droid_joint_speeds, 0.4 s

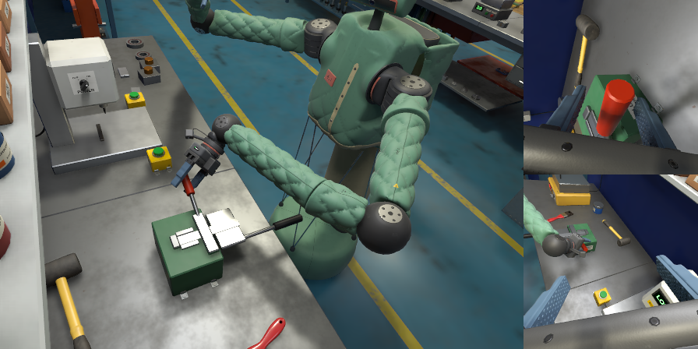R joints 77 52 -31 121 -88 76 -15, 669 -191 528, 53 70 -47, 83 -34 44, 110. L joints 84 44 -89 118 -152 94 2, 826 181 142, 78 30 -55, -53 -17 -83, 62. Torso joints 646. Camera 1016 829 851, -41 -59 -69, -87 48 11

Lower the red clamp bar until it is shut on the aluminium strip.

[0.00, 0.00, 0.00, 0.00, 0.00, 0.00, 0.00, 0.00, 0.08, -0.01, 0.08, 0.20, 0.12, 0.23, 0.03, 0.21, 0.000]
